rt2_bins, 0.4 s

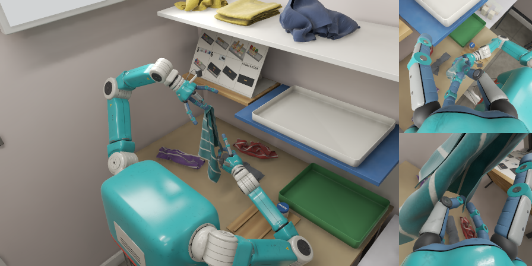R 418 64 247, 30 95 8, 95 -30 0, 6, tips 0 -8 123, 96 0 108, 0 11 124, -96 0 109. L 358 80 495, 42 -58 -69, -16 -80 58, 0, tips 0 1 124, 76 0 122, 0 -9 125, -75 0 122. Base. Camera -340 -722 1153, 51 62 -59, 73 -68 -8

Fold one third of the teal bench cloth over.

0 125 130 128 128 128 128 255 128 134 128 128 128 128 128 122 129 128 128 128 128 128 128 128 128 128 255 128 128 128 128 128 128 128 128 128 128 128 128 128 128 128
